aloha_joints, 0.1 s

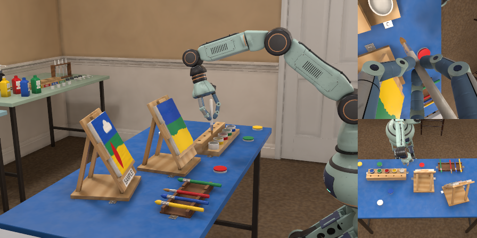R joints 10 33 64 13 92 -136, 504 -42 181, -31 24 -92, -50 78 37, 9, tips 0 -12 145, 11 6 146, -12 6 146. Torso joints 177. Base. Camera 427 1634 608, 12 -96 -25, -99 -12 -1
[0.177, 0.584, 1.119, 0.219, 1.612, -2.371, 0.06, 0.000, -0.012, 0.145, 0.011, 0.006, 0.146, -0.012, 0.006, 0.146, 0.177, 0.000, 0.000, 0.000]

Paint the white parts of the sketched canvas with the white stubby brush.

[0.300, 0.651, 1.081, 0.331, 1.681, -2.463, 0.00, 0.000, -0.011, 0.144, 0.003, 0.005, 0.143, -0.004, 0.005, 0.142, 0.177, 0.000, 0.000, 0.000]
